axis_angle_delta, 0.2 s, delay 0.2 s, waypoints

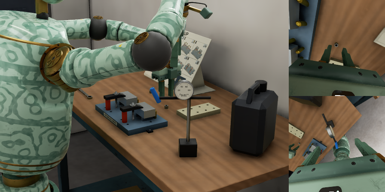R 397 -334 333, -1 0 -100, -61 -79 0, 110. L 599 41 57, 1 0 -100, 99 16 1, 34. Base. Camera -329 -1454 716, 45 82 -35, 87 -49 -1

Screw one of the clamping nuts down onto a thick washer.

right position: 0.0 0.0 0.0; rotation: -0.50 -0.10 0.86 0.4
left position: -0.2 -0.2 -3.6; rotation: 0.15 0.36 -0.92 0.1
base: 0.0 -0.1 0.1
